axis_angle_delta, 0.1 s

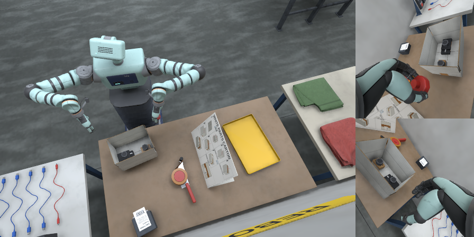R 420 -197 353, -17 -7 -98, 91 37 -18, 50, tips 13 8 104, 18 71 105, 3 71 105. L 421 203 353, -16 6 -98, -91 37 18, 34, tips 14 -14 104, 18 -62 105, 3 -60 105. Base. Camera 990 270 1480, -43 4 -90, 14 99 -2

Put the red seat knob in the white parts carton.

right position: 0.0 -0.2 0.0; rotation: 0.99 0.10 0.06 0.1; gripper: 5.1; thumb: 0.0 0.0 0.0; index: 0.0 0.1 0.0; middle: 0.0 0.0 0.0
left position: 0.0 -0.2 0.0; rotation: 0.94 0.11 -0.33 0.1; gripper: 2.0; thumb: 0.2 -2.3 -0.5; index: -0.1 1.5 -0.4; middle: 0.0 0.7 -0.2
